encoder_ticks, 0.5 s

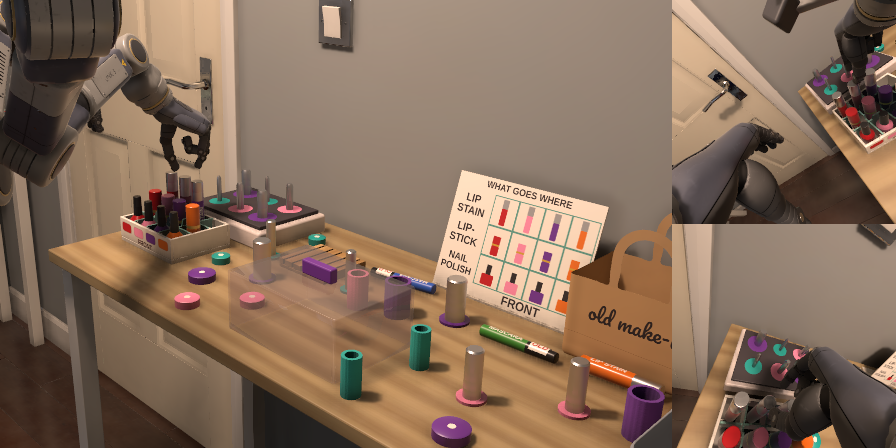R joints -72 52 42 59 -59 -73 61, 506 185 145, 6 16 -99, 94 -34 1, 15, tips 15 26 124, 15 68 125, 6 43 72, -10 41 62, -21 39 56. L joints 28 17 18 119 22 -107 -35, 382 379 192, 0 0 -100, -100 0 0, 96, tips 15 12 123, 21 -106 124, 4 -106 125, -13 -107 122, -28 -104 102. Torso joints 647. Base. Camera -341 -1016 539, 68 65 -33, 70 -72 2
1227,2645,2528,2722,1372,1219,2738,15,15,26,124,15,68,125,6,43,72,-10,41,62,-21,39,56,2369,2238,2254,3404,2297,831,1649,96,15,12,123,21,-106,124,4,-106,125,-13,-107,122,-28,-104,102,647,0,0,2048

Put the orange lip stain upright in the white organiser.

1207,2585,2571,2898,1424,1186,2608,16,15,25,124,15,67,125,6,43,75,-10,41,66,-20,39,58,2370,2238,2254,3402,2297,832,1648,96,15,12,123,21,-106,124,4,-106,125,-13,-107,122,-28,-104,102,647,0,0,2048
